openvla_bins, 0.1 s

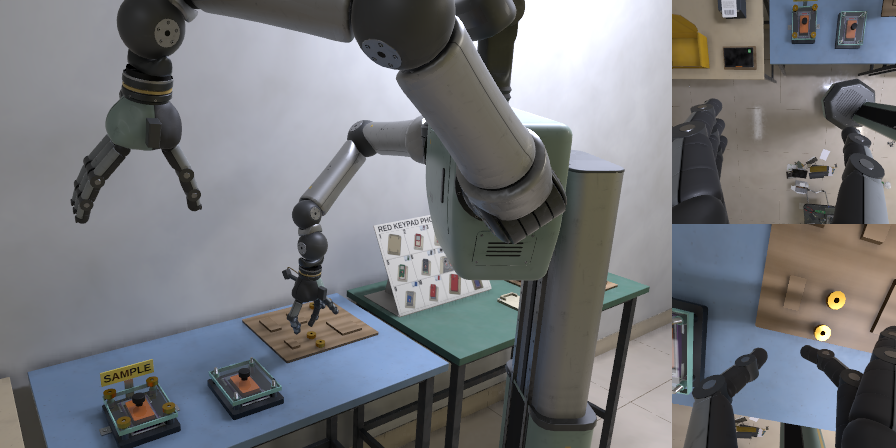R -84 269 1536, -11 92 37, 63 -23 74, 36, tips 0 -28 145, 23 101 131, 0 26 147, -23 103 129. L -266 -30 777, -21 87 44, 86 -5 51, 126, tips 0 76 145, 23 -74 147, 0 -74 147, -23 -74 147. Base. Camera 1588, 1 -96 -29

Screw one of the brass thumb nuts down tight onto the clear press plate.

136 130 140 124 120 120 74 128 128 128 128 129 127 128 128 128 128 128 128 128 128 128 128 128 128 255 128 128 128 128 128 128 128 128 128 128 128 128 128 128 128
